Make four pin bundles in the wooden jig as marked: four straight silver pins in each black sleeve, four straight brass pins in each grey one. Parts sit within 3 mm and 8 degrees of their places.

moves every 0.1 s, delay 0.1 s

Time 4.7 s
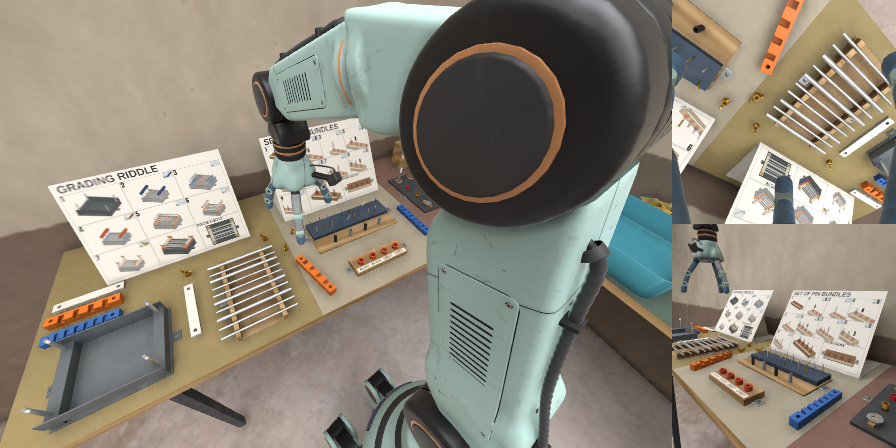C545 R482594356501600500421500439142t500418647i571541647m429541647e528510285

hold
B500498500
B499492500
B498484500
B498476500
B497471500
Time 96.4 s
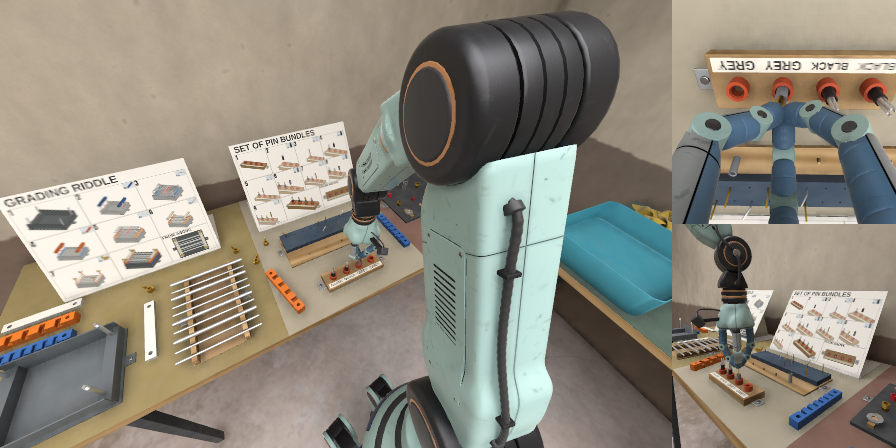C545 R521639360501600502400501505000t500492646i506504646m494503646e530514298

R499494501t500498500i502501500m498501500
R497491503t500496499i503502499m496502499
R492493510t500496500i504502500
R485496520t500497500i504502500m496503500
R477500531499500500500m497502501
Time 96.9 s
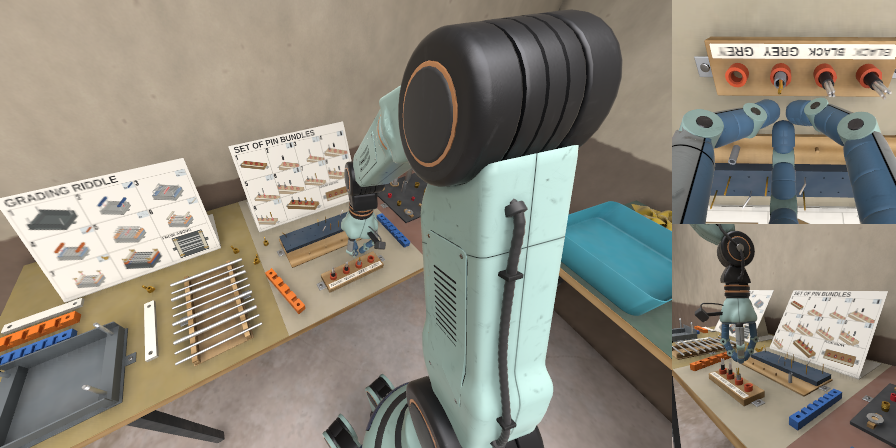C545 R517636365501600502400501505008t500487646i510506646m490505646e529515300

R471501539i502501500
R468502543
R467502543500500501500t500499500m499501500
R467502543t500499501
R467503543
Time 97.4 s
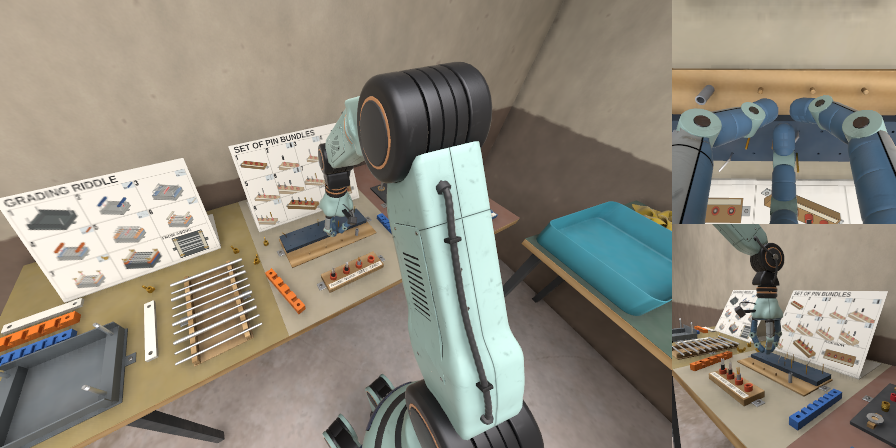C545 R501637387501600500400501505012t500486646i512507646m488507646e522527317

R469503540
R473504534500500501500
R482509524
R489516515
R495517507
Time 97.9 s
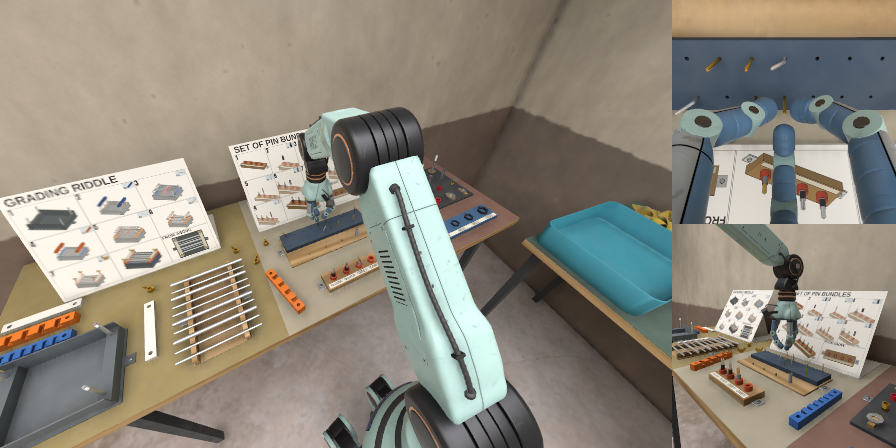C545 R489641403501600499400501505013t500485647i512507646m487507646e515542329

R499514502
R500509500
R500503500
hold
hold
Rt500506500i496498500m504498500
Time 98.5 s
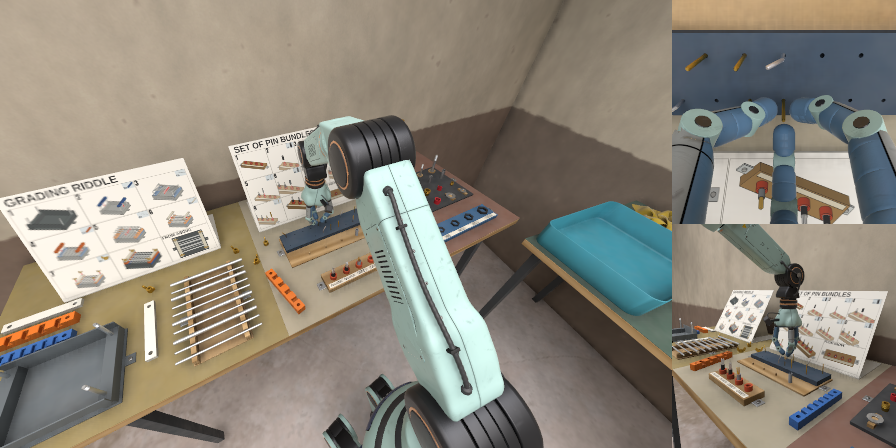C545 R488645404500600500400500505013t500485647i512507646m487507646e515543330

hold
Rt500506500i496498500m504497500
Rt500506500i496498500m504497500
R500499500i496498500m504497500
R500494500t500502500i495497500m505497500
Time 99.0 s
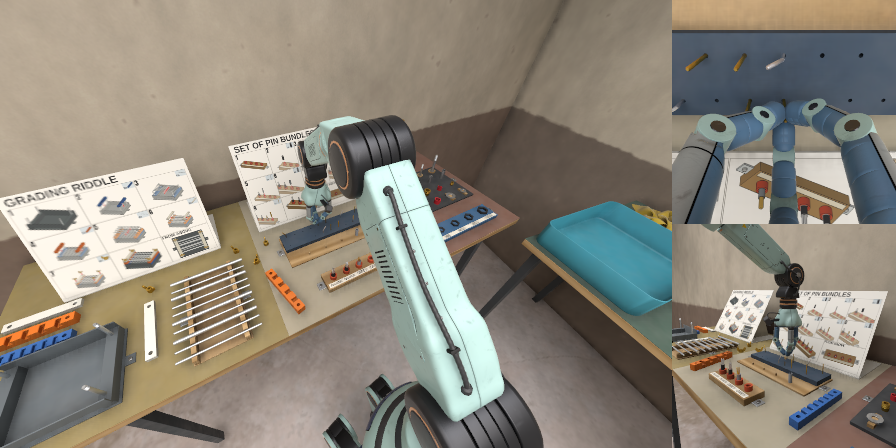C545 R488645404500600500400500505000t500494648i508505647m492504647e515543330

R500487499t500504497i496497497m505498497
R501476498t500507495i493495494m508496494
R503468496t500507496i493496494
R509469489t500505498
R515477481i493497496
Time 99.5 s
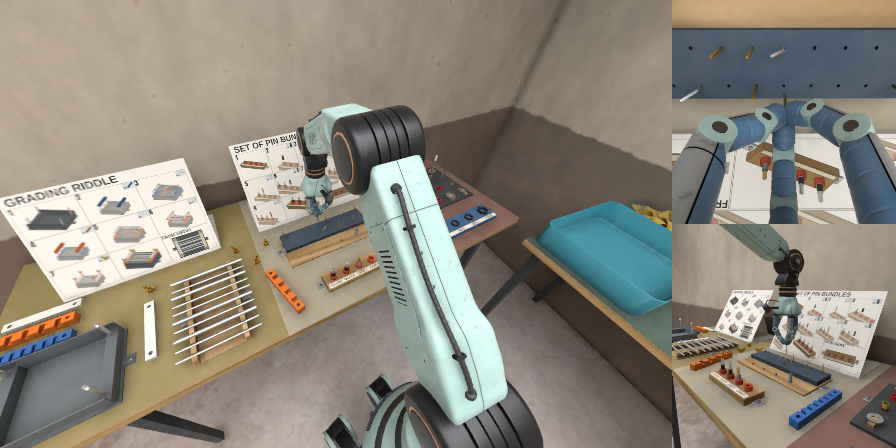C545 R490632401500600500400500505000t500495646i507504646m493504646e517536325

R523487471m507497496
R529495464
R531499460
R532501459
R533501459
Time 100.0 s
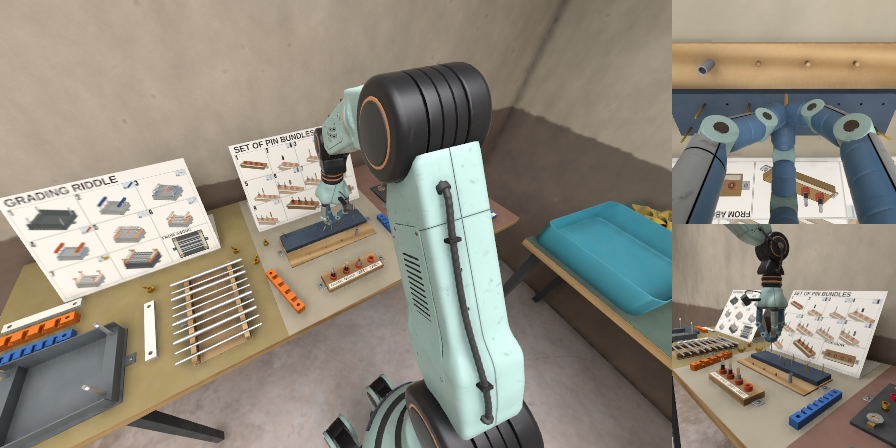C545 R505629382500600501400500505000t500495647i507504646m493504646e525521310

R532501460
R530501462
R525501468
R518501477
R511500486
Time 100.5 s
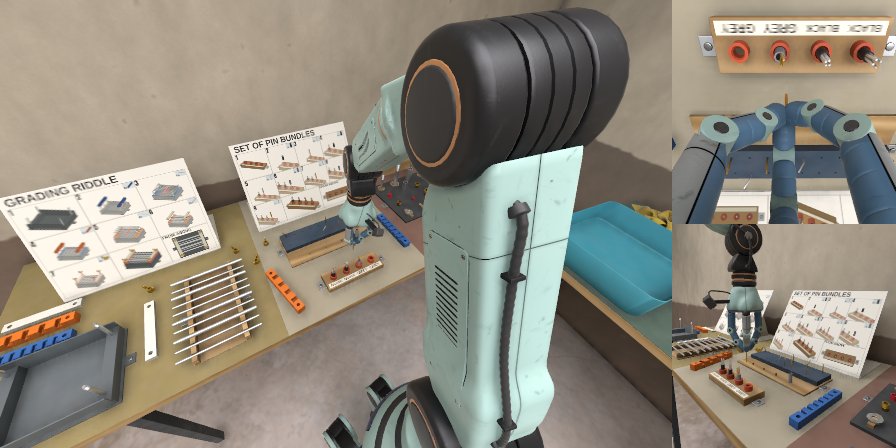C545 R519630364500600500400500505000t500495647i507504646m493504646e531513295

R505500494
hold
hold
hold
R503500497
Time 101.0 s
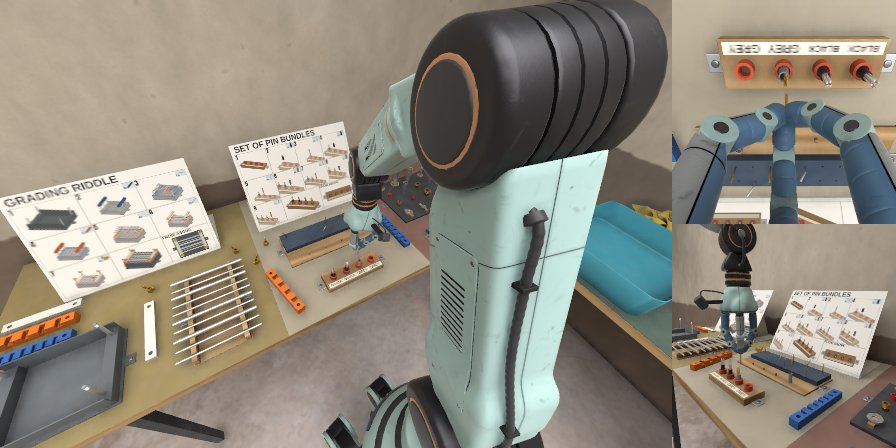C545 R520630362500600500400500505000t500495647i507504646m493504646e531513294

R507502494501500499500
R506505495
R502508498t500505497i492498496
R499511500
R498511501
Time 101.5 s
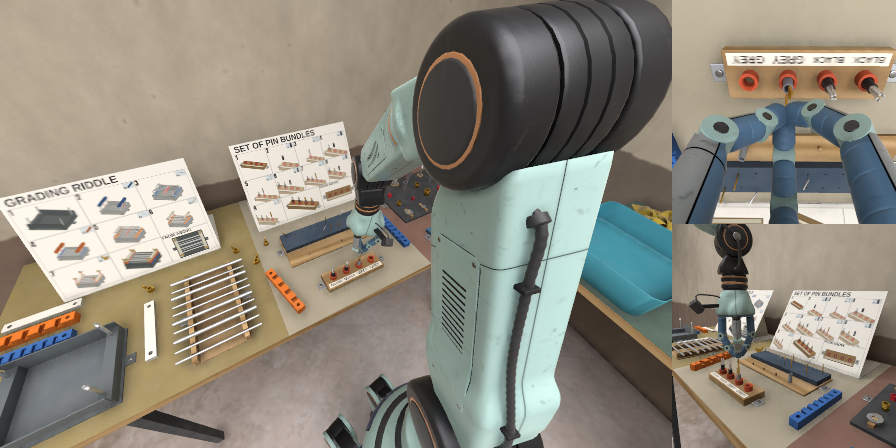C545 R522633360501600501400501505000t500495646i507505646m493504646e531513294

R499511500
R500510500
R500510500
R501510500
R501507500
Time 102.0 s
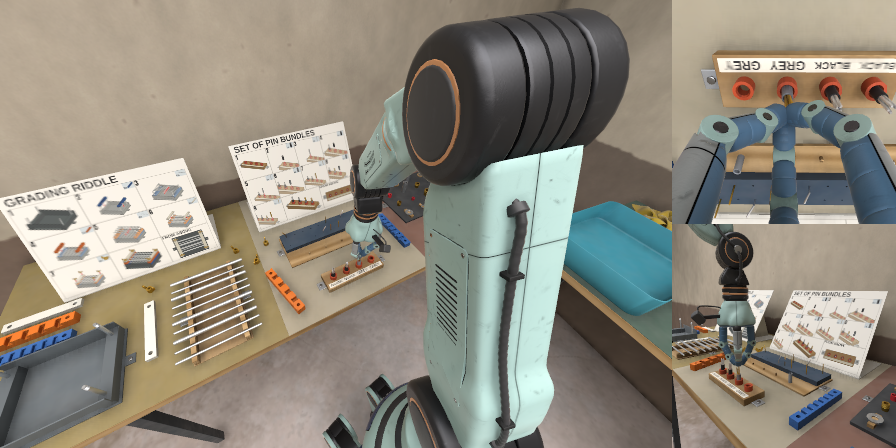C545 R522638360501600501400501505000t500495646i507505646m493504646e531514298

hold
hold
hold
R500499500t500502499i497498498m504499498
R500498500t500501500i499500500m501500500
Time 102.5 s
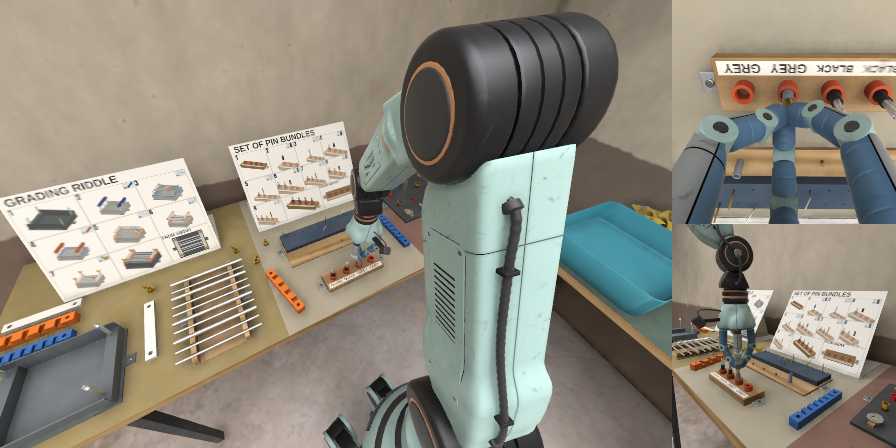C545 R522639360501600501400501505000t500495646i507505646m493505646e531515298

R499494501t500498500i502501500m498501500
R498491503t500496500i503502500m496502500
R493493511t500491500i506503500m494503500
R487497521i505502500m496502500
R480500533i502501500m498501500
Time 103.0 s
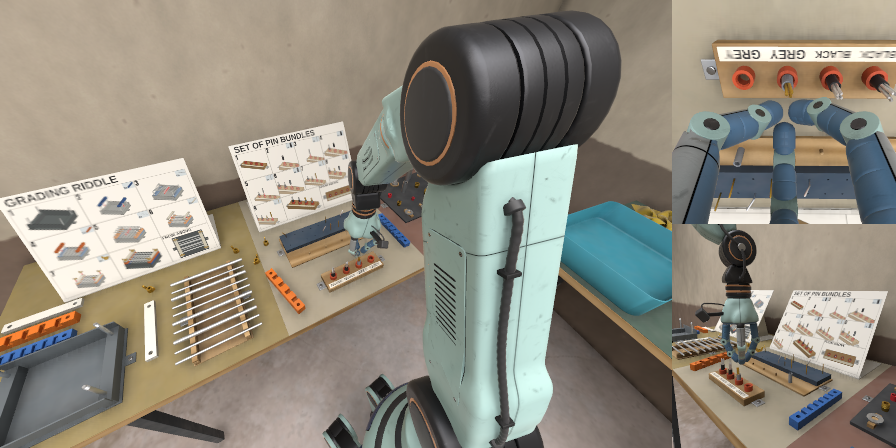C545 R519636365501600501400501505012t500487647i512508646m487507647e530515300

R476501542
R473502546500500501500
R472502546
R472502547
R473502547
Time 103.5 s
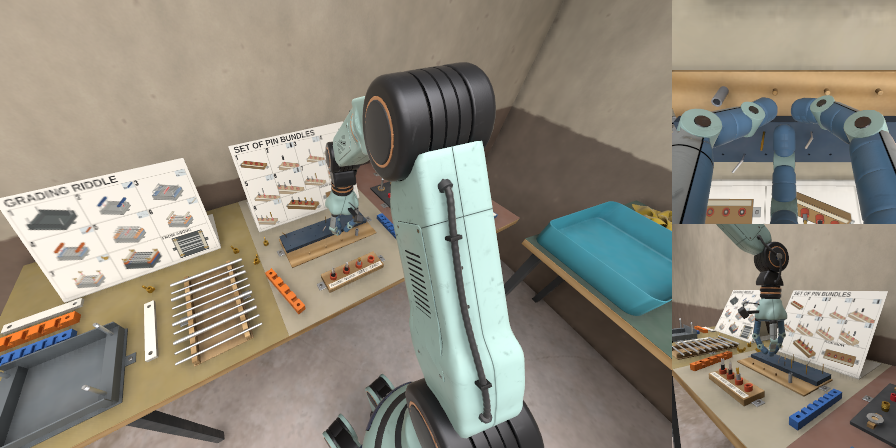C545 R505637389501600500400501505013t500485647i512508646m487508647e523528318

R475503544
R478504538
R483509526
R490515515
R496517507
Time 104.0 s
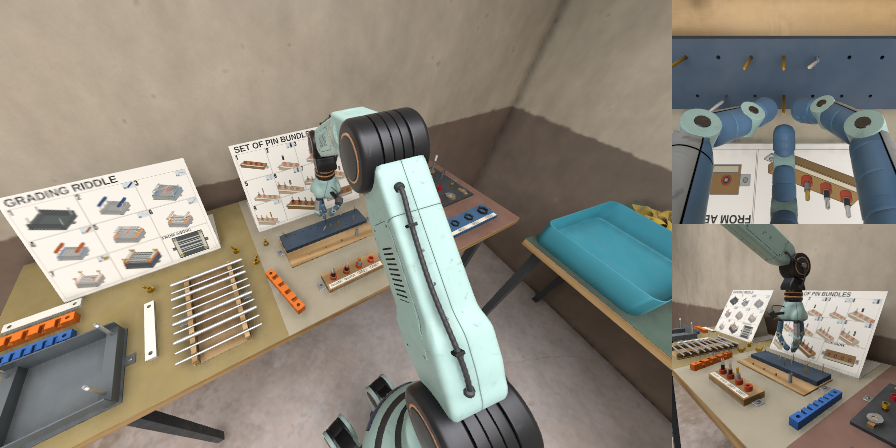C545 R495641407501600500400501505013t500485647i512508646m487508647e518542331

R499515502500500501500
R500509500
hold
hold
hold
Rt500505500i497497500m504497500
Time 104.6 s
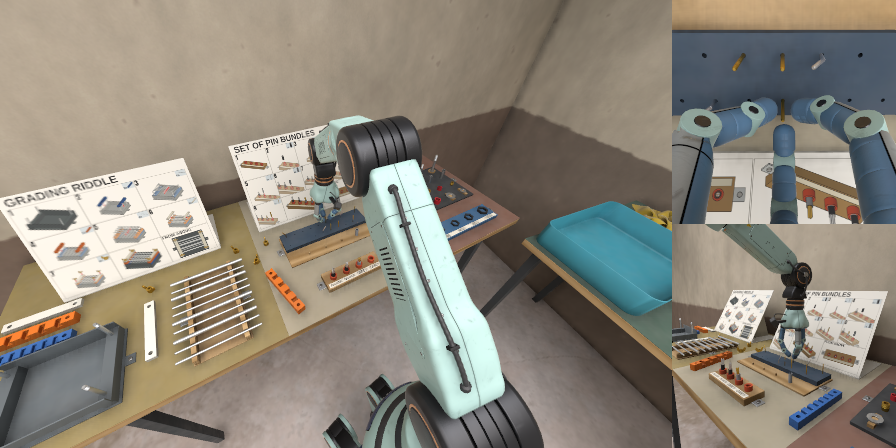C545 R495645407500600500400500505013t500485647i512508646m487508647e518544332

hold
Rt500505500i496497500m504497500
Rt500505500i496498500m505498500
Rt500505500i496498500m505498500
Rt500504500i496498500m505497500
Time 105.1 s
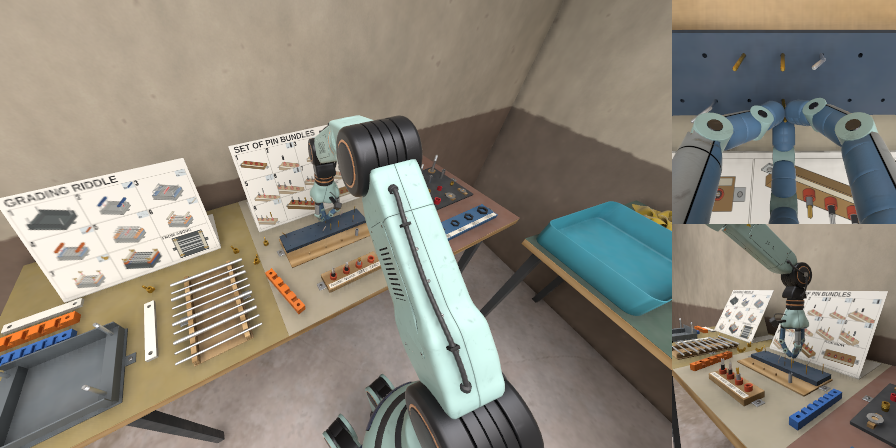C545 R495645407500600500400500505001t500493647i508504647m493504647e518544332

Rt500502499i497498498m503498498
Rt500505497i493496495m507496495
R500497500t500505496i492496495m508496494
R500492500
R501482499m507497496
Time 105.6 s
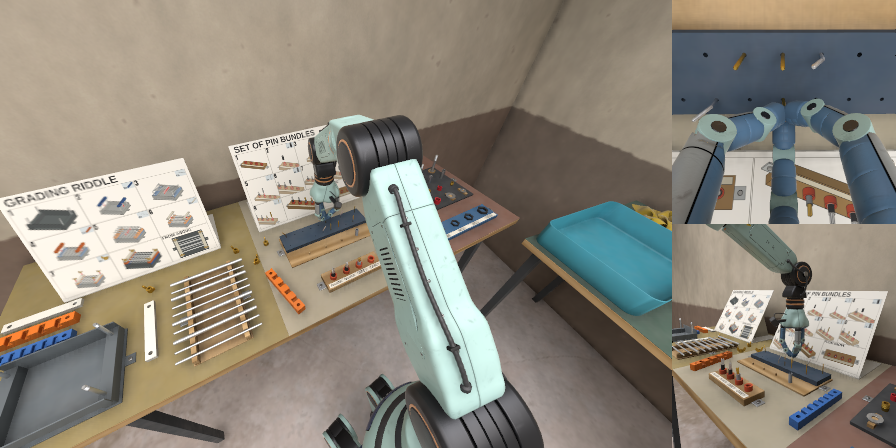C545 R495644407500600500400500505000t500494646i507504646m494503646e518543332

R502471498i493497496
R505467492
R509472484
R514481474
R520491465
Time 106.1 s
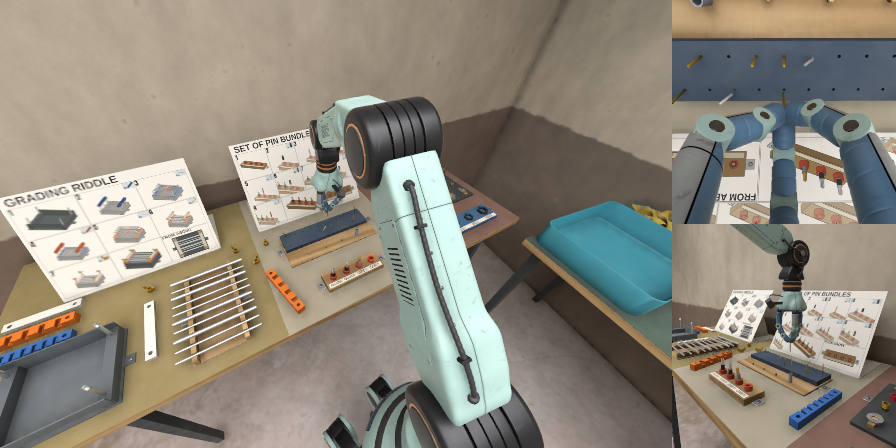C545 R499630400500600500400500505000t500494646i507504646m494504646e521533323

R524498458
R526500455
R526500456
R526501455
R524501457
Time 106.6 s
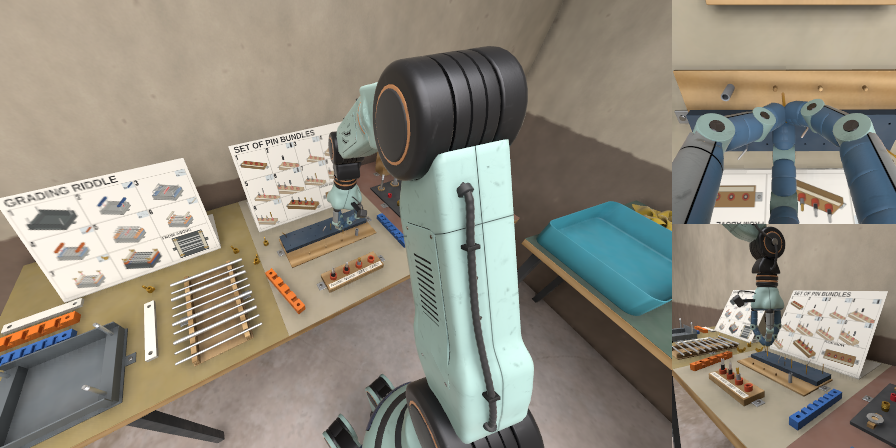C545 R512629377499600501400499505000t500494646i507504646m494504646e528518305

R522501462
R518501469
R512500480
R506500489
hold
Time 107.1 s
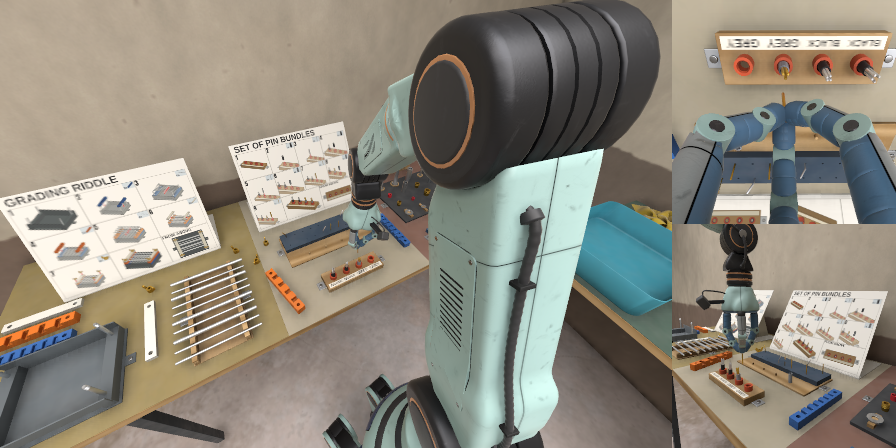C545 R520630362499600500400499505000t500494646i507504646m494504646e531513294

R500500500500500499500
hold
hold
R503501498499500503500
R506502496499500505500
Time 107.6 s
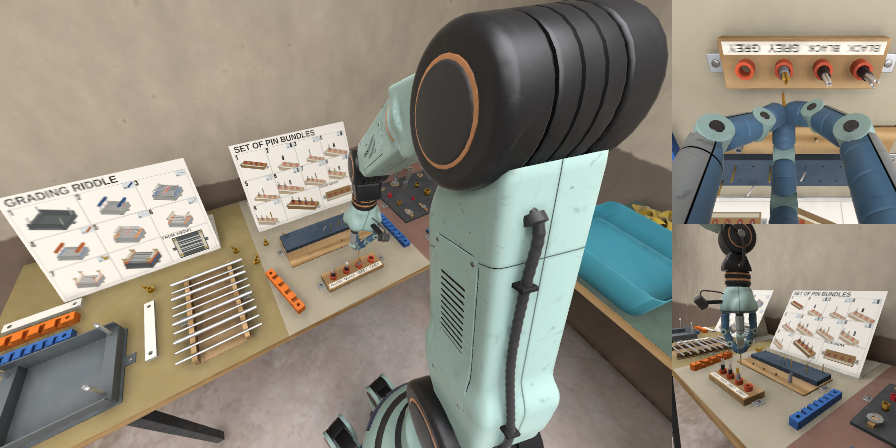C545 R521630362499600500400499505000t500494646i507504646m494504646e532513294

R505504497499500504500
R502508498
R500511499
R499511499
R499511500
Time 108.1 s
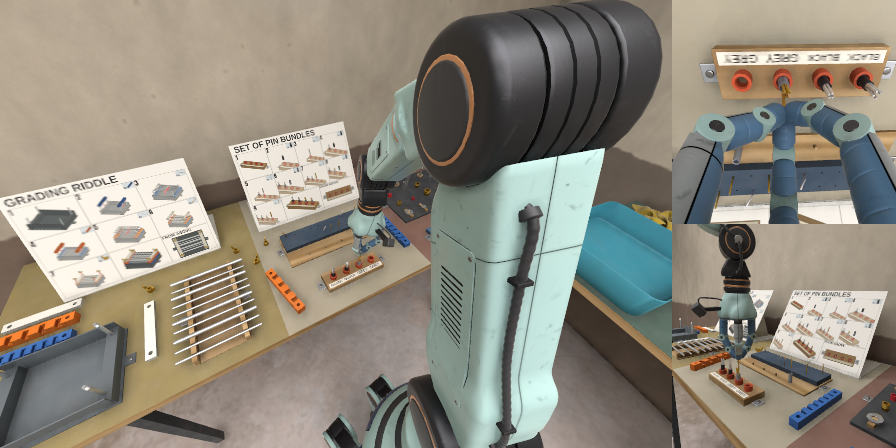C545 R522634361495600499400495505000t500494646i507504646m494504646e532513296

R500510500
R501510501t500504498i493496495
R501510501
R501507501
R500502501501500500500
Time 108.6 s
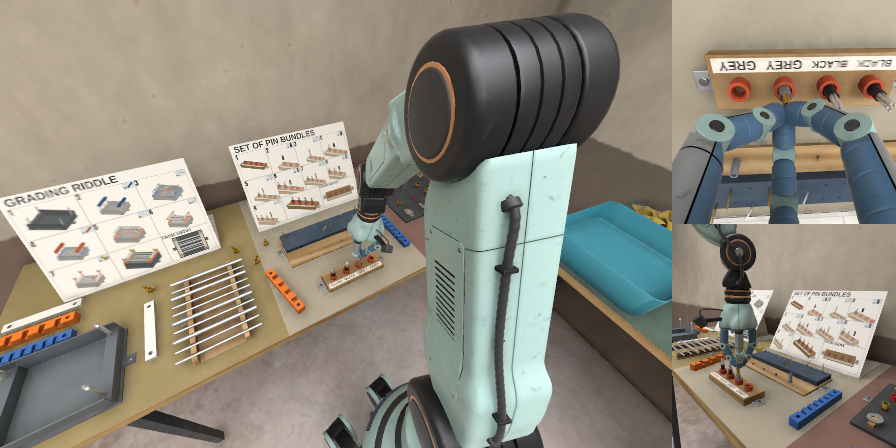C545 R522639361495600499400495505000t500494646i507504646m494504646e531515300

hold
hold
hold
hold
hold
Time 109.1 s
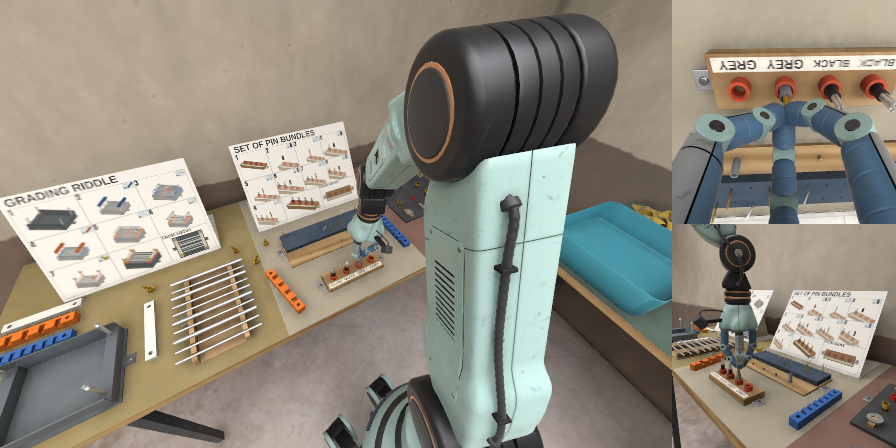C545 R522639361495600499400495505000t500494646i507504646m494504646e531515300

Rt500503499i495498498m504498498
R500498500t500501500i499499500m501500500
R500493500t500499500i501501500m499501500
R500489503t500496500i503502500m497502500
R500491511t500492499i506503499m494503499
R500495521500500499500t500488500i510506500m490506500
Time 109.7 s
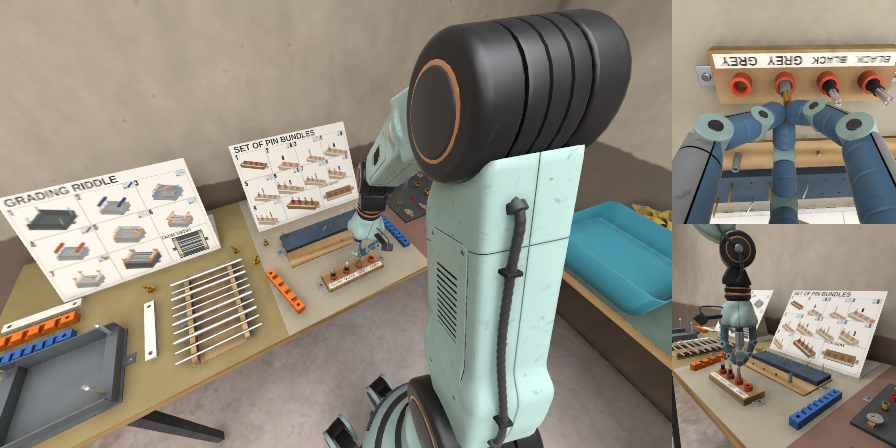C545 R522636362495600500400495505004t500491646i510505646m491505647e532514299

R500499536500500498500t500491500i506504500m492505500
R500503546500500498500i504503501
R500506551500500498500m498501500
R499506551501500498500
R499506541
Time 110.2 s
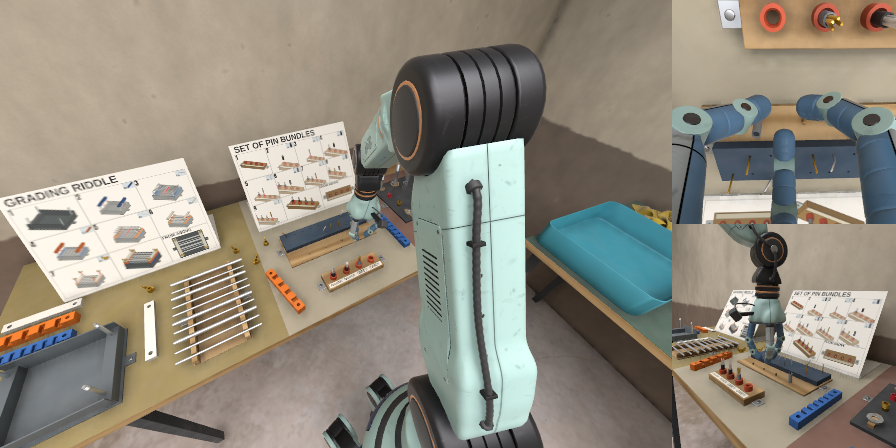C545 R522637384499600499400499505023t500480646i517510646m483510646e530525316

R500506529501500499500
R500508517
R500509507
R500506501
hold
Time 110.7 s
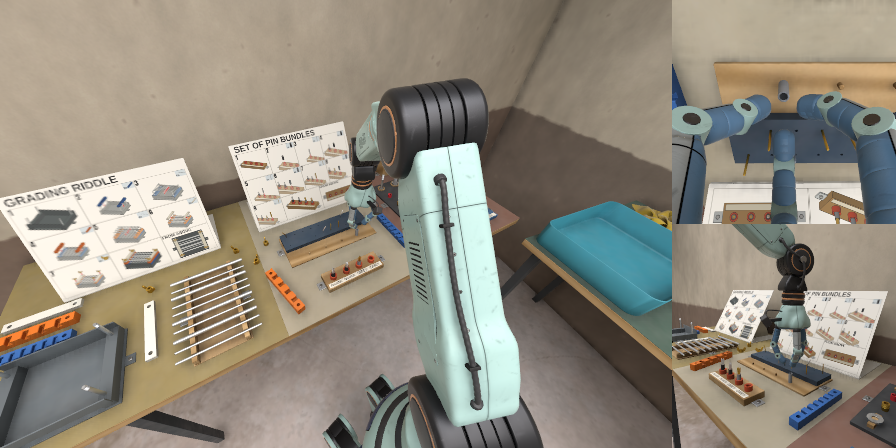C545 R522641395500600499400500505024t500480646i517510646m483510646e530530323

hold
hold
R499505501
R499510501
R500515501
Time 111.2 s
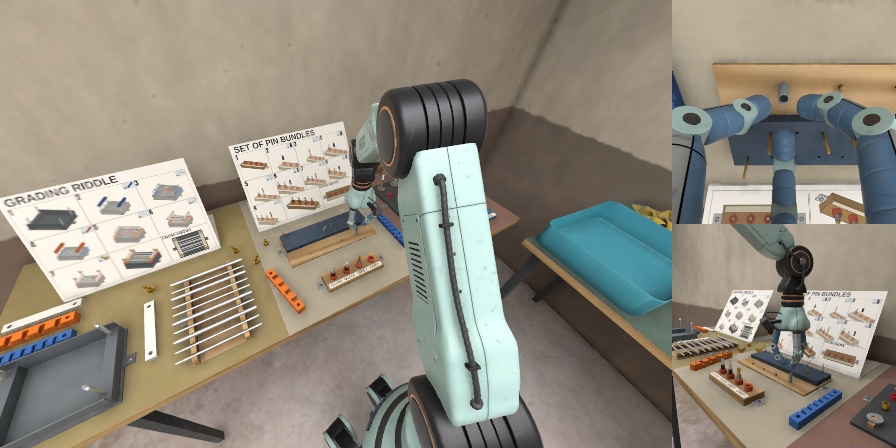C545 R522642396500600500400500505024t500480646i517510646m483510646e529531324

R500517500
R500516500
R500512500
R500506500
hold
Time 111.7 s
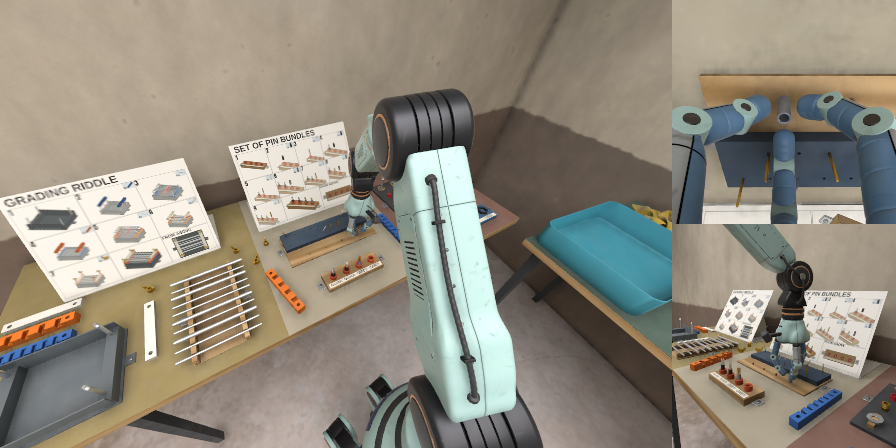C545 R522650396500600500400500505024t500480646i517510646m483510646e529534327

hold
hold
Rt500504500i496498500m504498500
hold
Rt500504500i496498500m504498500
Rt500504500i496498500m504498500
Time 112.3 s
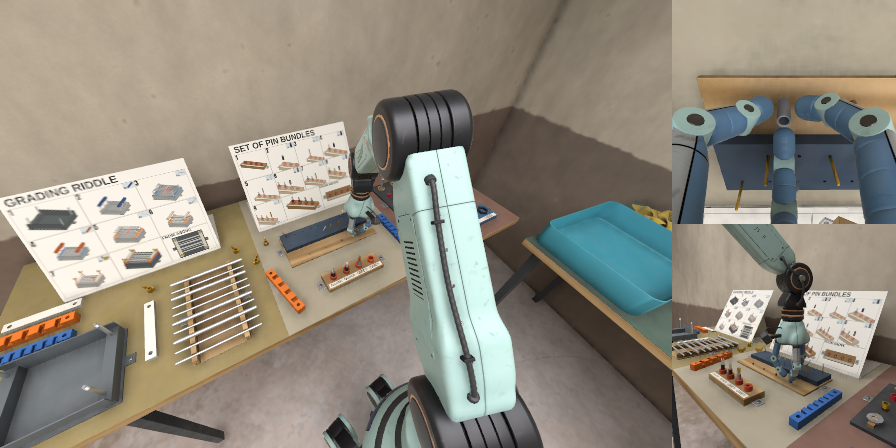C545 R522650396500600500400500505017t500484646i514508646m486508646e529534327

Rt500504500i496498500m504498500
Rt500504500i496497500m504497500
Rt500504500i496497500m504497500
Rt500500499i499499499m501499499
Rt500503498i495497497m505497497
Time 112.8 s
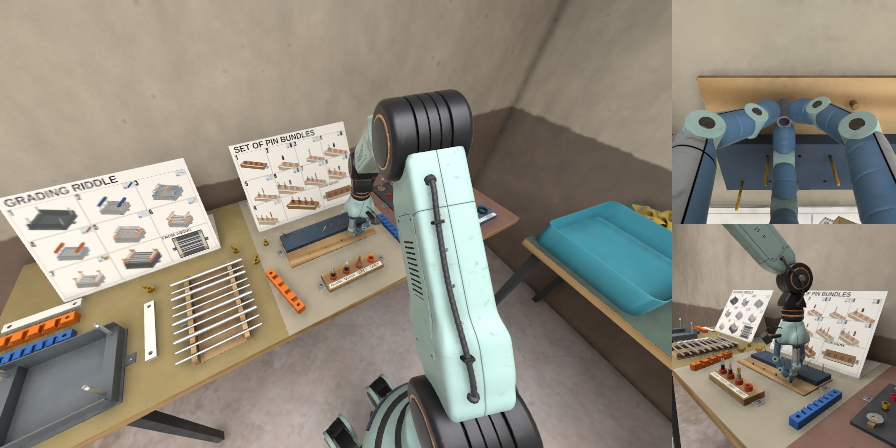C545 R522650396500600500400500505008t500488647i510506647m490506647e529534327

Rt500505497i493496495m507496495
R500497500m507497496
R500492500i494497497m506497497
R500485499
R501477496
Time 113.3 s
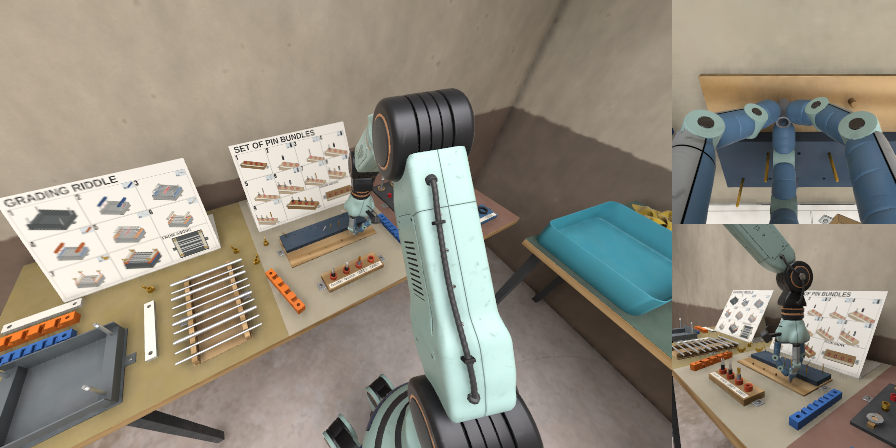C545 R522648395500600500400500505007t500488646i510505646m490505646e529532325

R503478489
R506485479
R509493469
R512498459
R512500457
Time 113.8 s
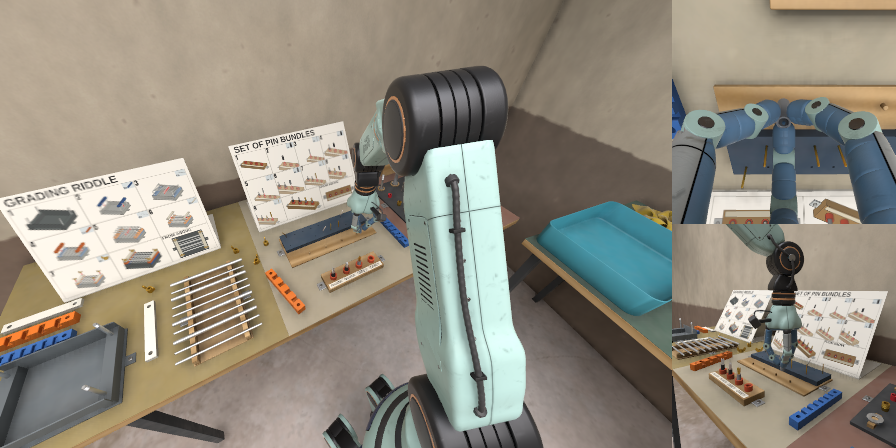C545 R525640385500600500400500505007t500488646i510506646m490506646e531523313

R512501459500500499500
R509503469
R505505482
R502505493
R501503498
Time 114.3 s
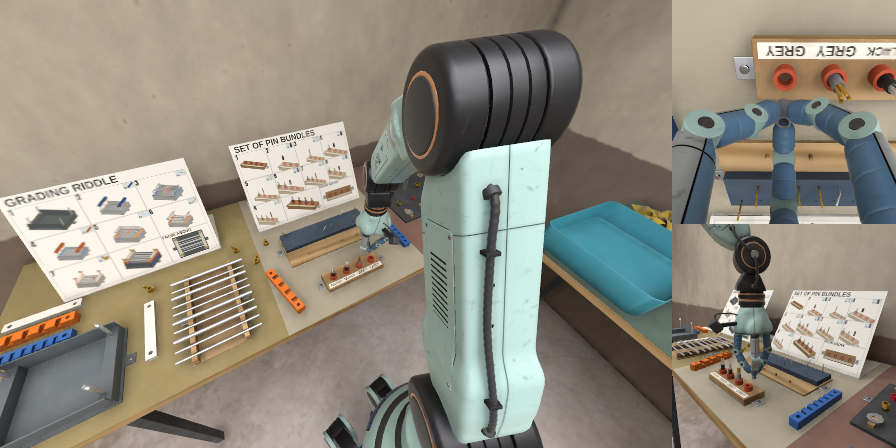C545 R530641368500600501400500505007t500488646i510506646m490505646e532518305

hold
hold
hold
R502502496
R503505492
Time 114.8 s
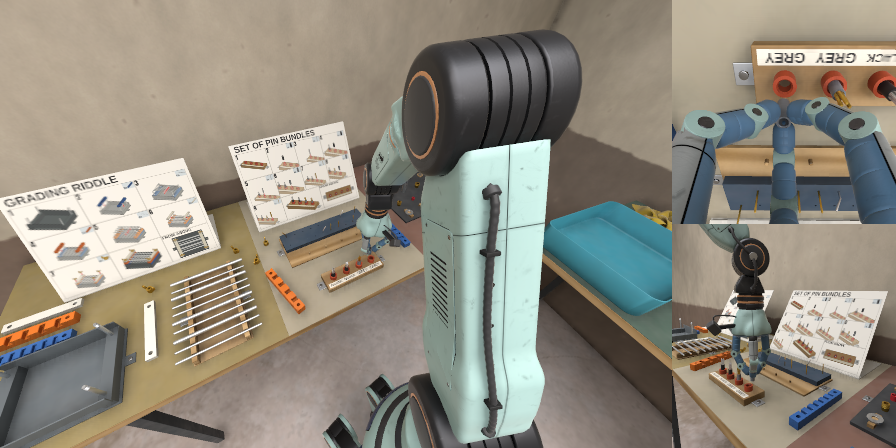C545 R530642367501600500400501505007t500488646i510506646m490505646e532517305

R503507493
R502510497
R501510500
R500509500
R500506500
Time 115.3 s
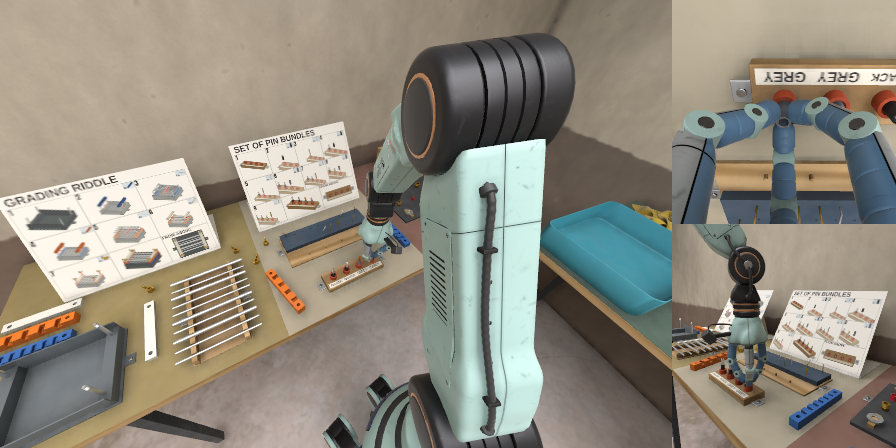C545 R531647365500600500400500505007t500488646i510506646m490506646e532519307

hold
hold
Rt500502499i497498499m503498499
Rt500499500i500499500m501500500
Rt500498500i502501500m498501500
Rt500497500i503502500m497502500
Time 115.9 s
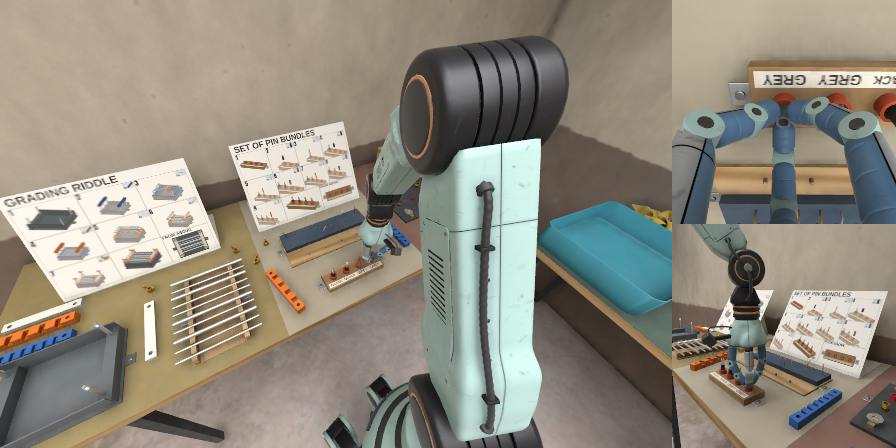C545 R531647366500600500400500505008t500487646i510506646m490506647e532519307

hold
Rm498501500
Ri502501501
Rt500499500i502501500m499501500
R499497500i502501500m499501500
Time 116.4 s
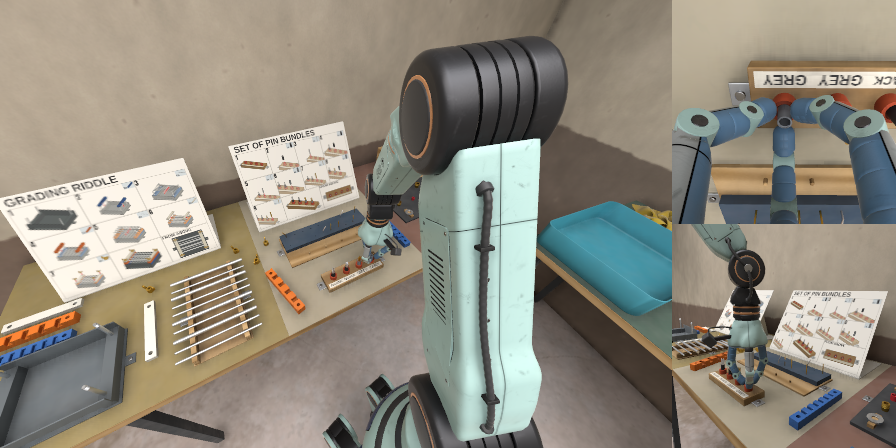C545 R531647366501600500400500505014t500485646i513507646m487507646e532519308

R499491500
R498484502
R495478506m499500500
R487480513500499501500
R478488522500496501500
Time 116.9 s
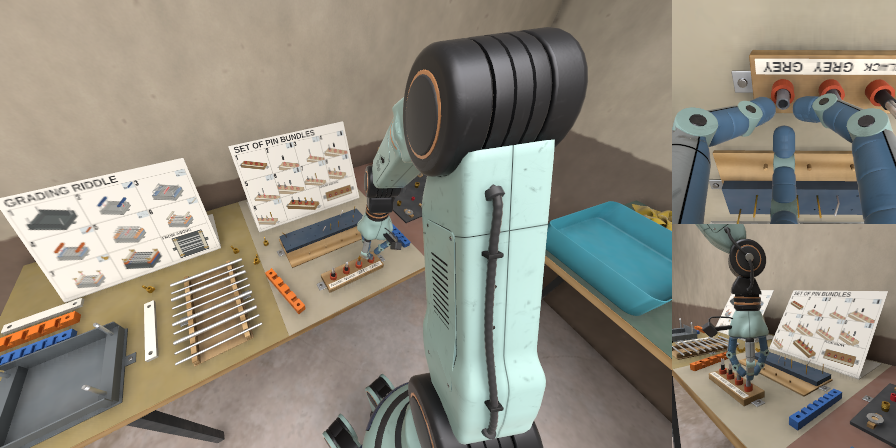C545 R529639368500600501400500505017t500484646i514508646m486508646e532517304

R471495530500495500500
R466499535500494500500
R464501537500494500500
R464501538500494500500
R465500536500494501500
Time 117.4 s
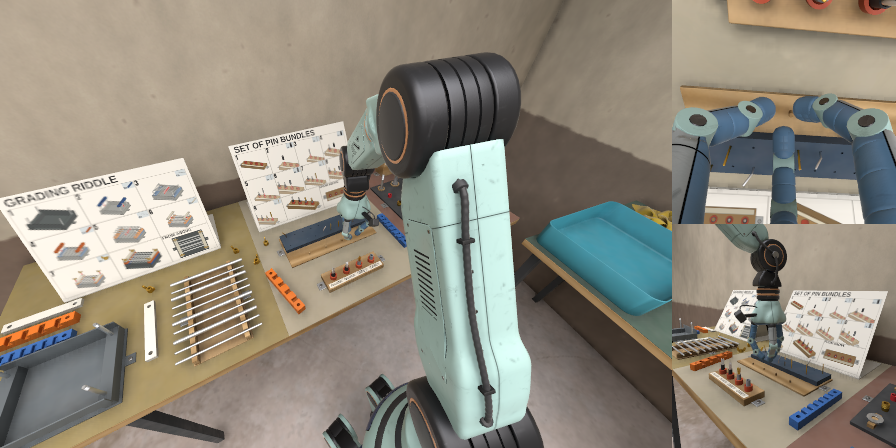C545 R512638385501600500400501495017t500484646i514508646m485508646e525526316

R469501531500495501500
R477506524501496500500
R486513515
R493517508
R497516503
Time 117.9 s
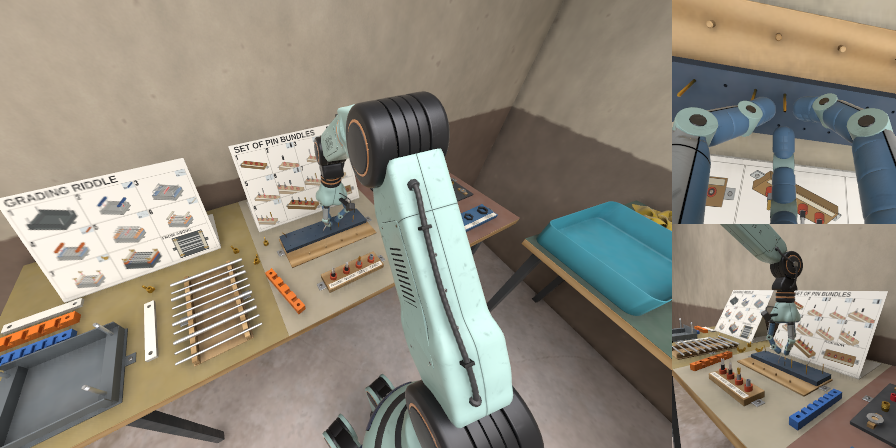C545 R500641398501600500401501488017t500484646i514508646m485508646e520536326

R499511500
hold
hold
R501500500
hold
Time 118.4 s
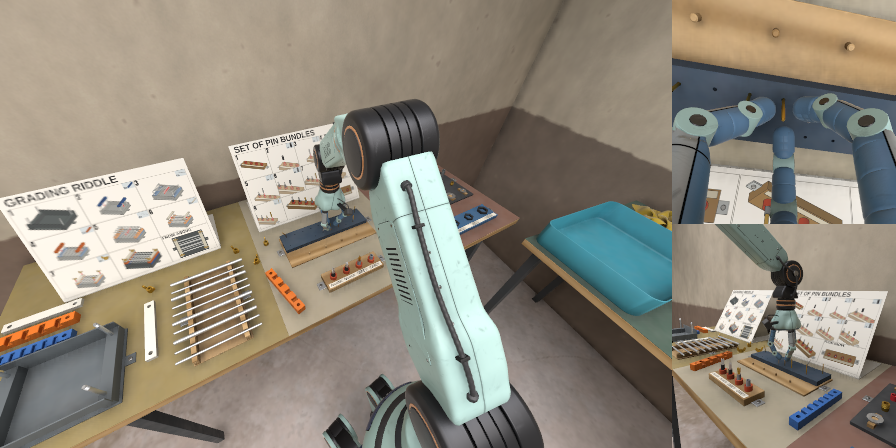C545 R500645398500600500401501488017t500484646i514508646m485508646e520537327

Rt500504500i497498500m504498500
hold
Rt500504500i496498500m504498500
Rt500504500i496498500m504498500
Rt500504500i496498500m504498500
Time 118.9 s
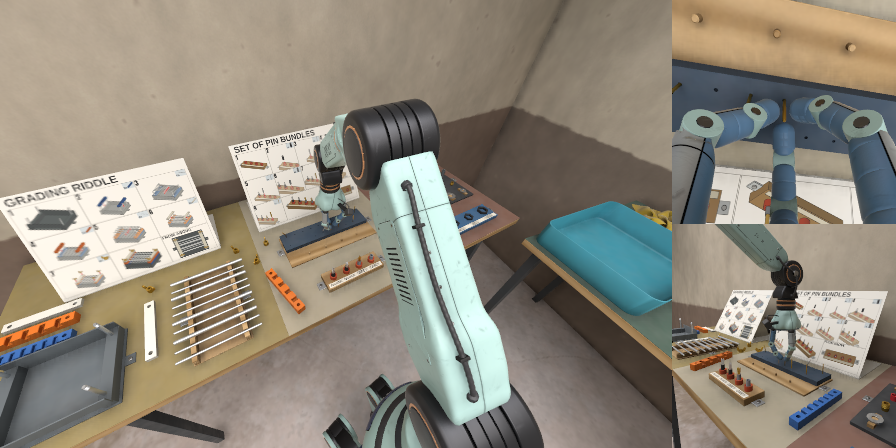C545 R500645398500600500401500488009t500488646i511506646m489506647e520537327

Rt500504500i496498500m504498500
Rt500504500i496498500m505497500
Rt500504500i496498500m505497500
R500497500t500501499i498499498m502499498
R500491500t500503497i494496495m506496495
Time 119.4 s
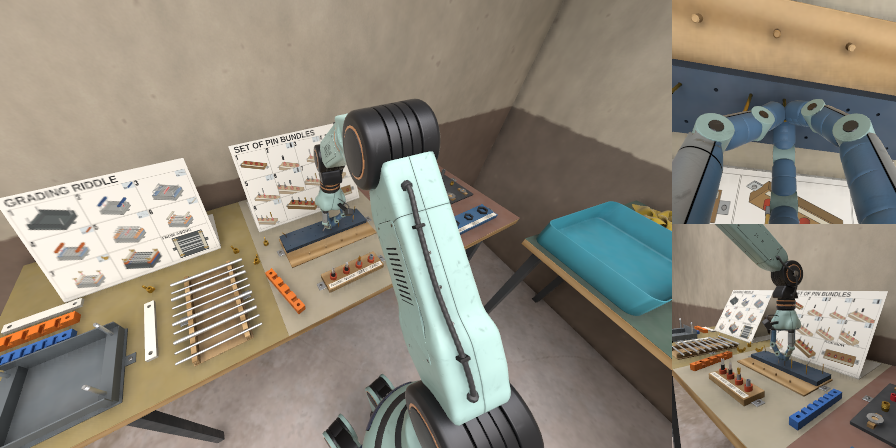C545 R500645398500600500401500488000t500493647i508504647m493504648e520536326

R501481499t500504497i493496495m507496495
R502469498
R507467493500501500500i494497497
R515472485499502500500
R524483476499504500500
